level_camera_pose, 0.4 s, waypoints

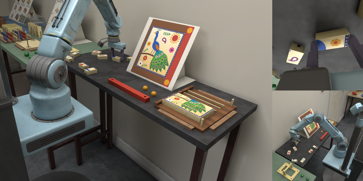R -115 420 1288, 0 100 0, 83 0 -56, 55. Base. Camera 443, 2 45 90, 100 -4 0
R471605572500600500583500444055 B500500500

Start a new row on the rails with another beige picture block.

R471602572500600500583500444045
